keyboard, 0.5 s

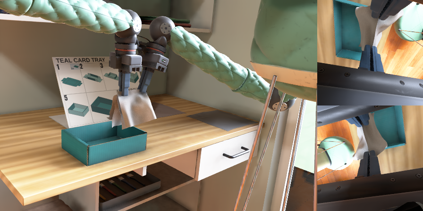R -40 210 1020, -26 94 -23, -67 0 74, 2. L -96 213 968, 0 100 1, 67 1 -75, 4. Base. Camera 1221, 2 25 97, 100 -7 0

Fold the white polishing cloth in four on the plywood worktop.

R> a46 f4 s38 x1 L> a46 f4 s38 x1
